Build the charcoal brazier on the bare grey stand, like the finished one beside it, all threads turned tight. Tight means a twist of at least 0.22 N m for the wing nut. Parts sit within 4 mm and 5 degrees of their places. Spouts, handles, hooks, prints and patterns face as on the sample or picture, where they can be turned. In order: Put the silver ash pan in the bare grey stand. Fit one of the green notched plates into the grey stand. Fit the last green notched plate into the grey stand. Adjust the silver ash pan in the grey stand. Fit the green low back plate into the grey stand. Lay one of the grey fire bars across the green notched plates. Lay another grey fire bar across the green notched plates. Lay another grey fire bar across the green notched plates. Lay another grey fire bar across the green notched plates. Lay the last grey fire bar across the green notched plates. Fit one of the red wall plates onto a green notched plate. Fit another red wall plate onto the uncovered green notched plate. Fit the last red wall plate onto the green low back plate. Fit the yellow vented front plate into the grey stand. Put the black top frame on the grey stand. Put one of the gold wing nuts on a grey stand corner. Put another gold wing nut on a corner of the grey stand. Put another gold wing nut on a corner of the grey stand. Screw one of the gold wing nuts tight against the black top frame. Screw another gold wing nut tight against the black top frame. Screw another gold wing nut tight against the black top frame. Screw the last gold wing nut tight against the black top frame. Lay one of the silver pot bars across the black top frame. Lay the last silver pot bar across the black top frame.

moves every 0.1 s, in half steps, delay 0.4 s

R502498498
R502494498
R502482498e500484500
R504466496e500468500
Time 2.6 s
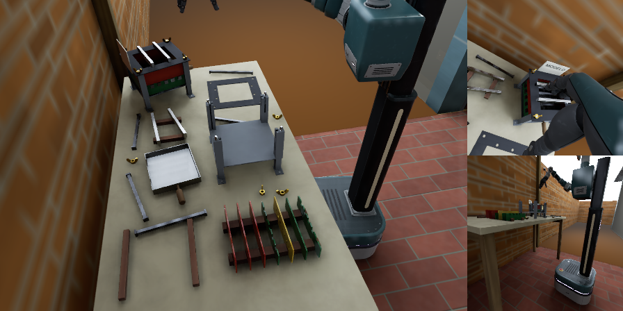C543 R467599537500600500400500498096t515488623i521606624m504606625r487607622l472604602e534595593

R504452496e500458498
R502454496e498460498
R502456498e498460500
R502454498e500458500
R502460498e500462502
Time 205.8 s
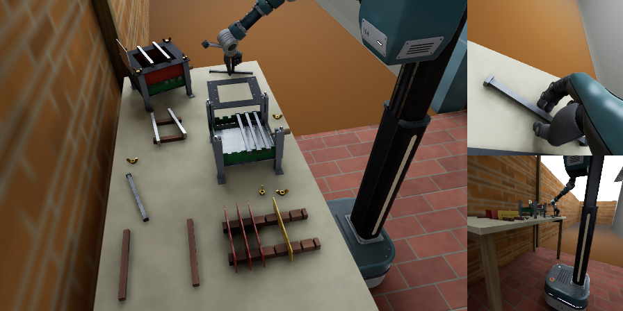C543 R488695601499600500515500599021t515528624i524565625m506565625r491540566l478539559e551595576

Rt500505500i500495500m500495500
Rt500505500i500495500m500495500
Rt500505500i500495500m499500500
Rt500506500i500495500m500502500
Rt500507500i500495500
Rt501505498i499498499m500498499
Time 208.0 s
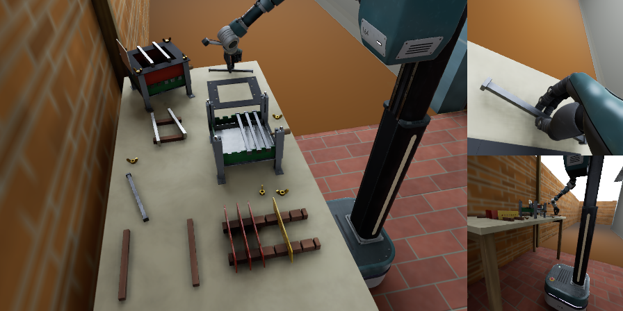C543 R488690598499600500511500599005t514537624i524556626m506557625r490541557l479541552e553593577

R506456400498462500500
R504456400498462500500
R504456400500462500500
R506456400500462500500
R506456398498462500500
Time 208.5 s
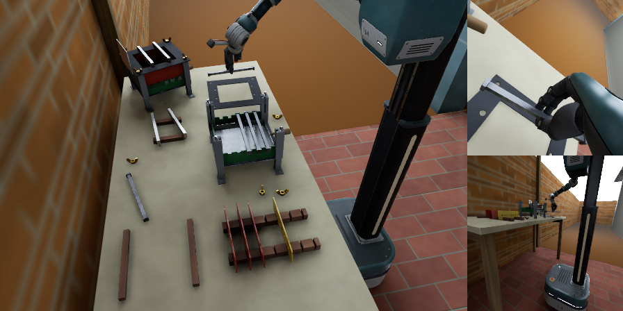C543 R490678572499600501477499597004t514536624i524556626m506557625r490542556l478542551e557586581

R506458398498464500500e481496490
R506458400500464500500e475496488
R506456400500462500500e475500486
R506456400500462500500e471500484
R506458400500462500500
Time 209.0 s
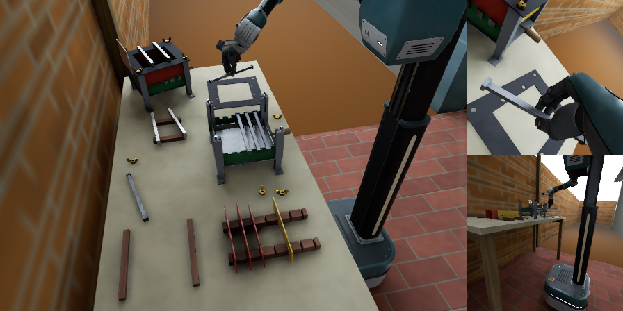C543 R490667545500600500445500583004t514536624i524556626m506557625r490542556l478542551e556585581

R506458400500462500500
R506458400498462500500
R506462400498462500500
R506482400500462500500e453504460
R506504400500462500500e452510454
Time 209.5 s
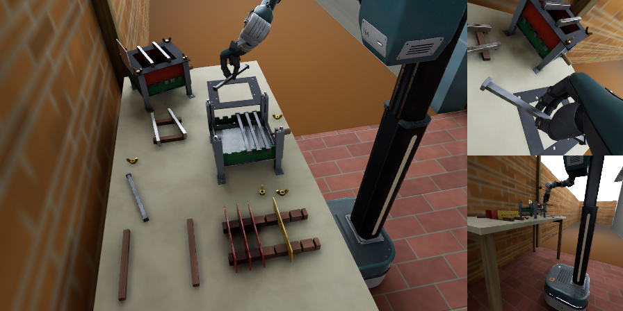C543 R491656518500600500419500559004t514536624i524556626m506557625r490542556l478542551e548585576

R504522400500462500500e454520450
R506532400498462500500e458524448
R506534400498464500500e458524444
R508534400500464500500t504519493m500491495r500501500e460524443
R508536402500464500500e465524441
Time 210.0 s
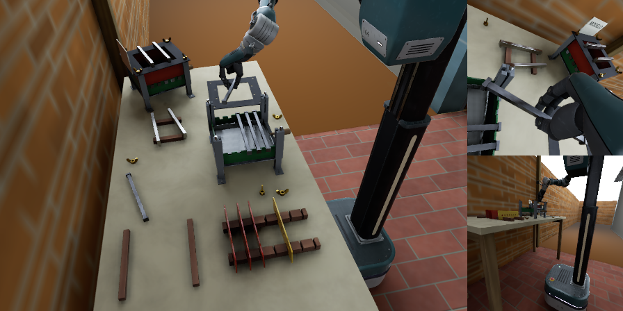C543 R492651492500600500404500527004t514536624i524556626m506557625r490542556l478542551e536587566

R507534408498466502500e470520445
R506528428498472502500e479518456
R504518450500480500500
R504510474500490500500
hold
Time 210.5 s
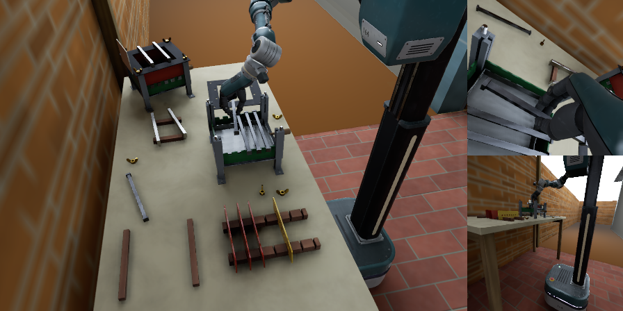C543 R493660468501600500400501497004t515536624i524556626m507556624r490543556l478542551e524593549

hold
hold
R498502500500504500500
R494508500500506498500
R494514500500506498500
